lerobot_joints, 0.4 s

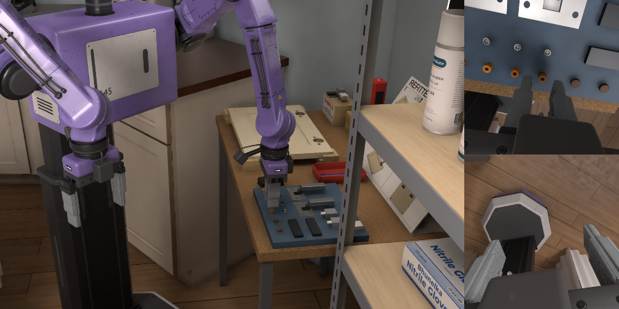R joints 166 28 5 140 118 44 -149, 340 -250 981, 0 0 -100, -1 -100 0, 94. L joints 130 -8 4 115 13 -18 55, 423 200 838, 0 0 -100, 77 -64 0, 23. Torso joints 785. Base. Camera 1145 -757 1548, -60 67 -44, 74 67 1
{"right_j1.pos": 165.8, "right_j2.pos": 28.3, "right_j3.pos": 4.9, "right_j4.pos": 140.3, "right_j5.pos": 117.7, "right_j6.pos": 44.3, "right_j7.pos": -149.2, "right_grip.pos": 100, "left_j1.pos": 130.0, "left_j2.pos": -8.0, "left_j3.pos": 3.6, "left_j4.pos": 114.5, "left_j5.pos": 13.1, "left_j6.pos": -17.8, "left_j7.pos": 55.0, "left_grip.pos": 25, "t1.pos": 784.6, "forward.pos": 0.0, "left.pos": 0.0, "turn_left.pos": 0.0}

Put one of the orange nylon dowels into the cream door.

{"right_j1.pos": 165.9, "right_j2.pos": 28.3, "right_j3.pos": 4.9, "right_j4.pos": 140.3, "right_j5.pos": 117.7, "right_j6.pos": 44.3, "right_j7.pos": -149.2, "right_grip.pos": 100, "left_j1.pos": 125.1, "left_j2.pos": -8.2, "left_j3.pos": 3.2, "left_j4.pos": 112.1, "left_j5.pos": 12.6, "left_j6.pos": -15.0, "left_j7.pos": 54.0, "left_grip.pos": 25, "t1.pos": 784.7, "forward.pos": -0.2, "left.pos": 0.0, "turn_left.pos": 0.0}
